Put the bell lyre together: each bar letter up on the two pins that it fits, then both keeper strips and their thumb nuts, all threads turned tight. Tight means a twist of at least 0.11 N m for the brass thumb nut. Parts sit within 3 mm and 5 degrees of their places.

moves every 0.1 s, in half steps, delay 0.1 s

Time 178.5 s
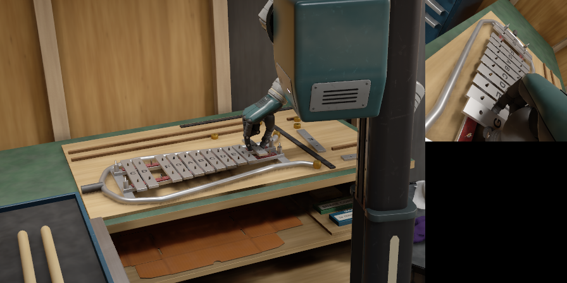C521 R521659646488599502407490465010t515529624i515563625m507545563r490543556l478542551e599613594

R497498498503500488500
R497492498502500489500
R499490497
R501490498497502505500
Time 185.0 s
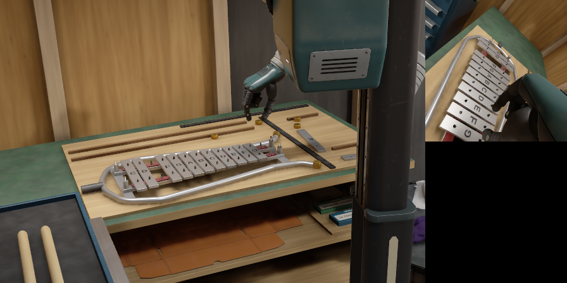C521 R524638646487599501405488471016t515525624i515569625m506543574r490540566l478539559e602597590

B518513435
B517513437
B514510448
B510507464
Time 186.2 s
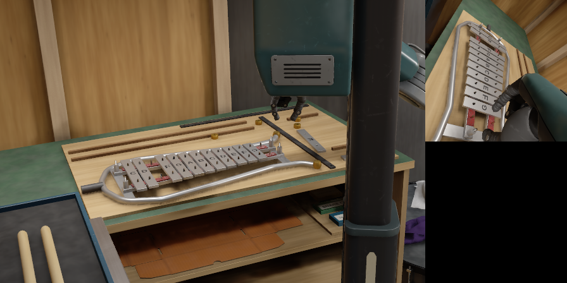C521 R540638643487599504401488492016t515525624i515569625m506543574r490540566l478539559e604597574

hold
Rt500496501i499505501
Rt500485502i499517502
Rt500472501i499529500
Rt501469498i501529497
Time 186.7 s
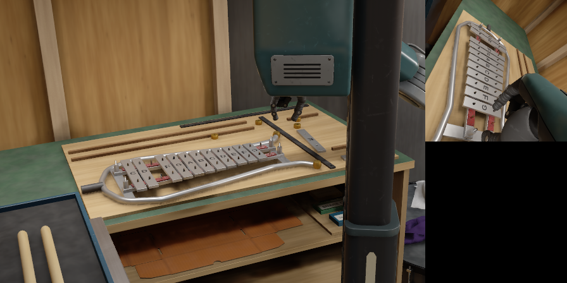C521 R540638643487599504401488492025t514520626i515576627m506544574r490540566l478539559e604597573

Rt501478496i501519496
hold
hold
hold
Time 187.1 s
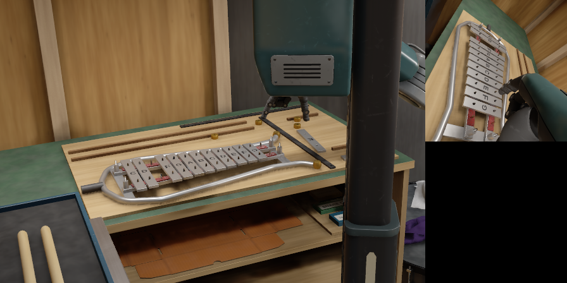C521 R540638643487599504401488492070t515490623i515605624m506544574r490540566l478539559e604597573

hold
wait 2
R508502498t500509502i500490502
R522504499t500515501i500484501
R541508502500504500500t500515499i500484496
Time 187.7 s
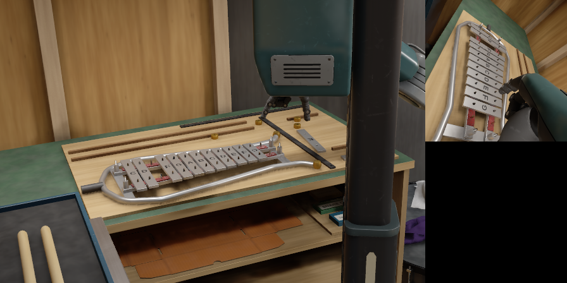C521 R541638643487599504401488492064t515493624i515599625m506544574r490540566l478539559e604597573

R553512502500508500500t500512493i500487489
R566514500499524497500t500511486i501488484
R570514501499540495500t500510485i501490488e510480450
R570516501499550495500t501510489i501490494e521460447
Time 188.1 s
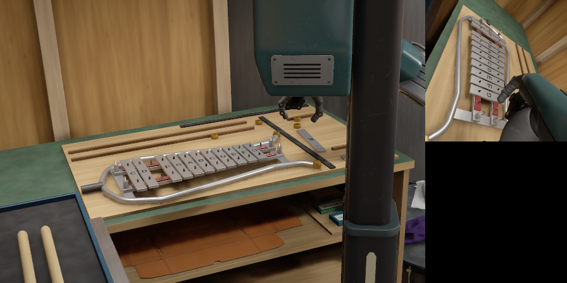C521 R551640644488599505401488499038t516510617i516581614m506544574r490540566l478539559e605596568

R564516502498554496500t500508496i499502500e528446454
R562514503498554496500t500504498i500499499m500500499r500500499e528440458
R563512504498554496500i500497499m501500500r500500501e523444462
R564512502496554495500t501503499i501494499m501500500e510462461
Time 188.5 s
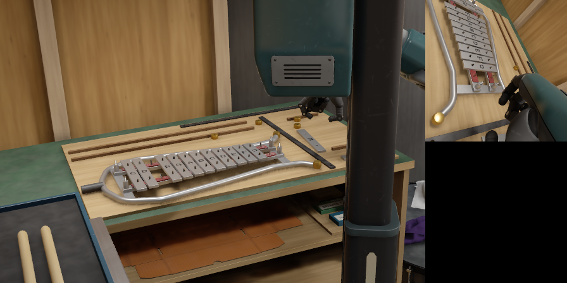C521 R565643644493600506407491535025t516520607i516576609m506544574r490540566l478539559e610586558

R563514501496556495500m500500501e498484461
R562514503498556496500m499500500
R562516503497554498500t500499500i500498500r500500499
R561522504497554498500t500502499i501495498m500500498r500500498l501500499
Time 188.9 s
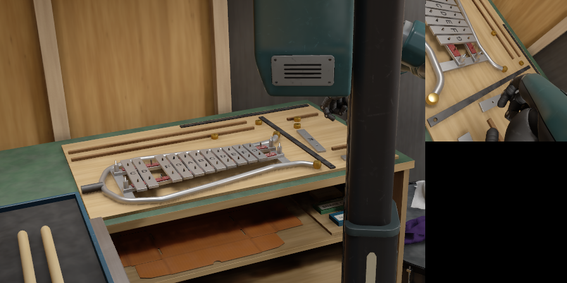C521 R579646645498600505427495568019t517523606i517570608m506544574r490540567l478539559e610581550

R555532503495554497500t500499500i500499500m501500500r500500499l501500500e492504483
R541546502495554497500t500501500i500502500m500500501e495504492
R528558501497552498500m500500501r500500501l500500501e496506502
R512564500498540499500e498510511
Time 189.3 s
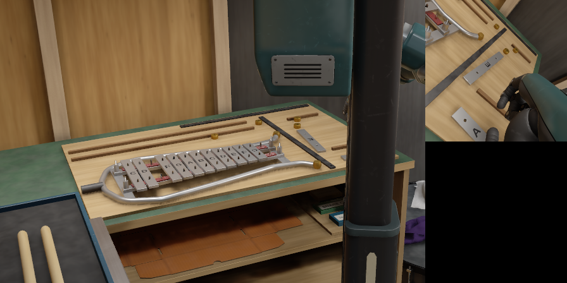C521 R590652646500600502457499590018t517523606i517568607m507544574r490540565l479539559e609582546

R500562500498524499500e501510517
R497550498498512499500e504508521
R497534498e504502516
R498516499
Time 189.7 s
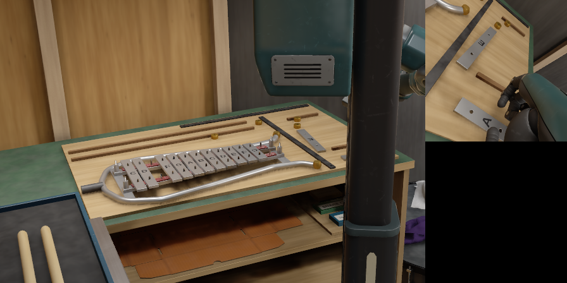C521 R592665646500600500477500597018t517523606i517570607m506544574r490540566l479539560e609583549

R498506499
hold
hold
hold
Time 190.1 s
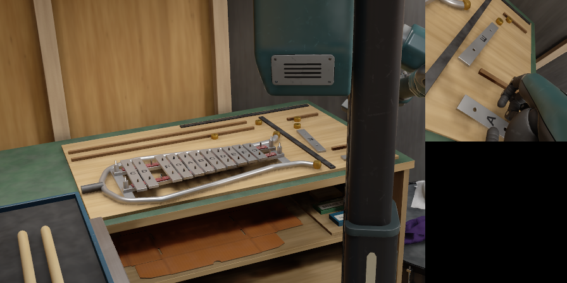C521 R592667646501600500477500597018t517523606i517570607m506544574r490540566l479539560e609583550

Re495510497
Re481528489
Re468544480
Re460550480
Re463546484
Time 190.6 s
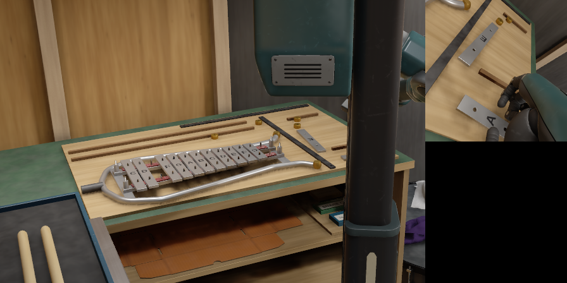C521 R592667646500600500477500597019t517523606i517570607m506544574r490540566l479539560e603591546

hold
hold
hold
R498500499
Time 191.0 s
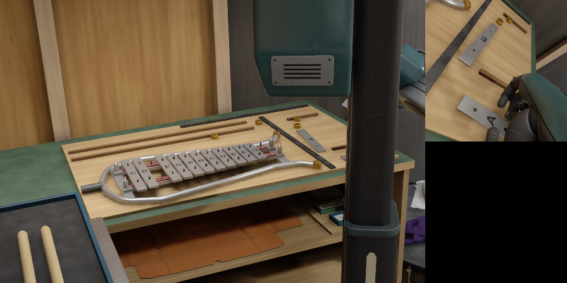C521 R592667646501600500477500597019t517523606i517570607m506544574r490540566l479539560e601594545

R498504496
R498508496e502498504
R496512495500502500500e506494506
R497510498e511490509
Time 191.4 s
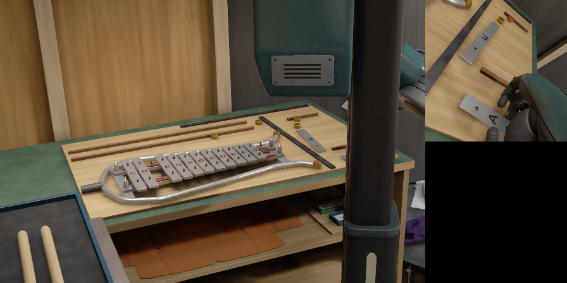C521 R592668646501600500477500597019t517523606i517570607m506544574r490540566l479539560e601594545

R498510499e511490509
R498508499e513490510
R498508499e512490512
R498508499e512490512
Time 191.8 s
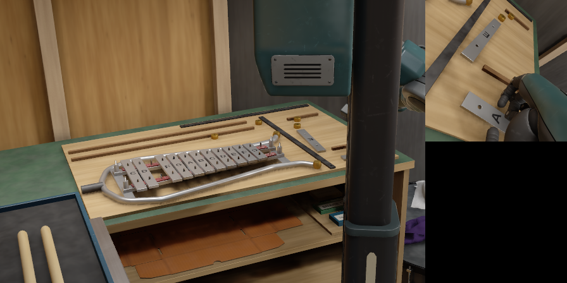C521 R592671646501600500478500597019t517523606i517570607m506544574r490540566l479539560e603592547

R498508499e512490512
R497510498e512490512
R497508498e512490512
R498498499e501500503
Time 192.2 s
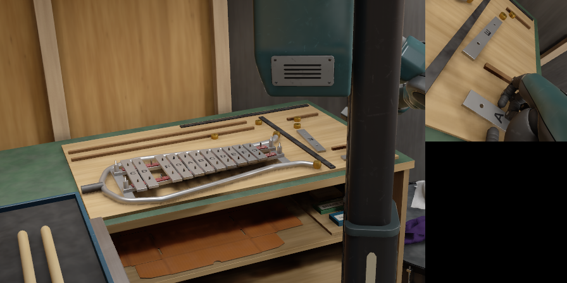C521 R592672646501600500478500597018t517523606i517570607m506544574r490540566l479539560e605590548

Rt500500501i499500502
hold
R497500498
hold
Ri500501500
Rt500502500i500499500
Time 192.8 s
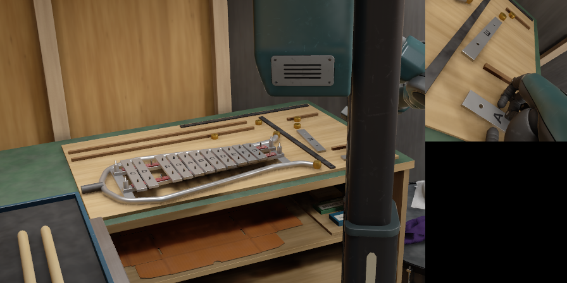C521 R592672646500600500478500597019t517523607i517570608m506544574r490540566l479539560e605590548

Rt501505500i501495500
hold
Rt501504500i501495500
Ri500495500
Rt500498499i500499499
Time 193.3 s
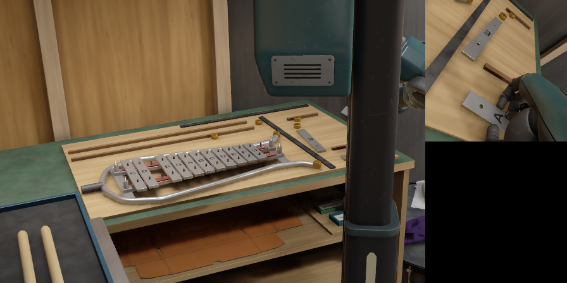C521 R592672646500600500478500597012t518528607i518566608m506544574r490540566l479539560e605590548

Rt500500498i501497498m500500499r500500498l500500499
Rt500504497i501494497m500500497r500500497l500500497
Rt500507498i501494498r500500497l501500497
Rt500507498i501493498m500500497r500500497
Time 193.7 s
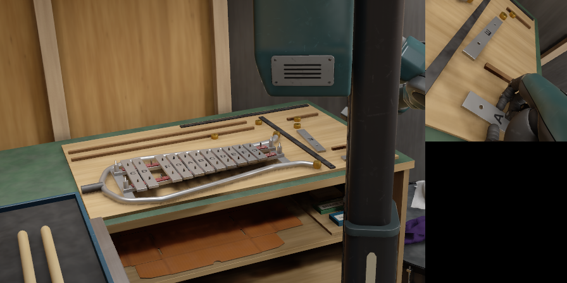C521 R592672646500600500478500597011t518528606i518564607m506544572r490540564l479539558e605590548

Rm500500497r500500497l501501498
Rt500507497i501492497m500500497r500500497l500500498
Rm500500497r500500497l500500498
Rm500500497r500500497l500500498
